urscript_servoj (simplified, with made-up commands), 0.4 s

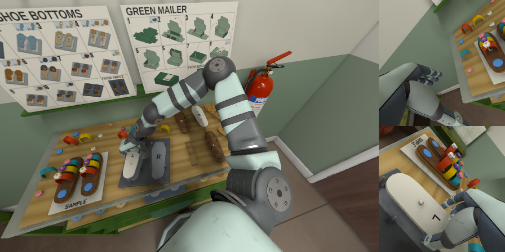R joints 122 29 50 114 26 4 -57, 478 -40 944, 1 1 -100, 62 78 1, 37, tips 13 6 105, 13 73 105, 6 37 56, -9 35 50. L joints 158 -10 -54 118 -50 -13 -14, 448 357 1106, 0 0 -100, -100 0 0, 81, tips 13 10 103, 18 -89 104, 3 -89 105, -11 -90 102. Torso joints 724. Base. Head -41 49. Camera 113 -52 1454, 49 -43 -76, -66 -75 0
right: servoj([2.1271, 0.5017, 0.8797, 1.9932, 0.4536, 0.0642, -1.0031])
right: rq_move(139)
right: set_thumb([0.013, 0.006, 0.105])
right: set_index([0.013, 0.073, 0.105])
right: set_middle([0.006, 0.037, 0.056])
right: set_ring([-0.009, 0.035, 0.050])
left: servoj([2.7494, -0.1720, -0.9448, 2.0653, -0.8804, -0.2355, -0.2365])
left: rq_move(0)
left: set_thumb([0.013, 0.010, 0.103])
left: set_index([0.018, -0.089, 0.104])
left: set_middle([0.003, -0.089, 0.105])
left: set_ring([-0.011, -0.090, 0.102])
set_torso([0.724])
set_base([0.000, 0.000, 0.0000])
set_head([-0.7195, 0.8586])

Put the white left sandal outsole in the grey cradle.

right: servoj([2.1146, 0.5024, 0.8727, 1.9806, 0.4447, 0.0507, -1.0099])
right: rq_move(188)
right: set_thumb([0.013, 0.013, 0.105])
right: set_index([0.013, 0.067, 0.105])
right: set_middle([0.005, 0.037, 0.057])
left: servoj([2.7497, -0.1720, -0.9443, 2.0629, -0.8804, -0.2376, -0.2344])
set_base([0.000, 0.000, -0.0001])
